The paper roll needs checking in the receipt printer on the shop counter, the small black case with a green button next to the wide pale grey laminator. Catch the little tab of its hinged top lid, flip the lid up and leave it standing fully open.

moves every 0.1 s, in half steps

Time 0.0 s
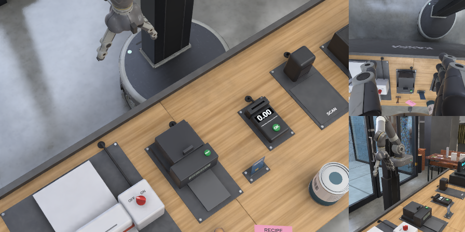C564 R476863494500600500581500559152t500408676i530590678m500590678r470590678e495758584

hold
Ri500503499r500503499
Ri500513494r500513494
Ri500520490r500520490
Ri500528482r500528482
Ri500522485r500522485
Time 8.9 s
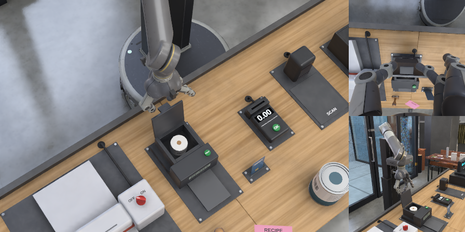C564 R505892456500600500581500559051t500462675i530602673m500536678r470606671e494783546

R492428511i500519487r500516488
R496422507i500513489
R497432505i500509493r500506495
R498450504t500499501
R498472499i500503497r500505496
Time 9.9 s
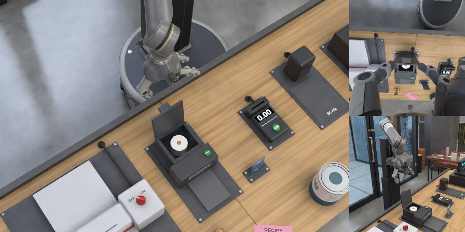C564 R504872458500600500581500559058t500458676i530625657m500539678r470624657e497775553

hold
hold
hold
hold
hold
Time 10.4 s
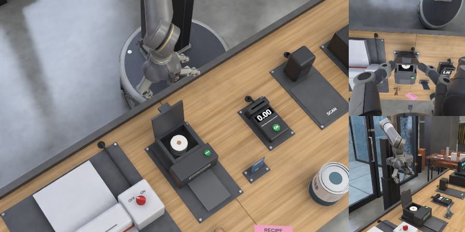C564 R504872458500600500581500559058t500458676i530625657m500539678r470624657e497775553

done
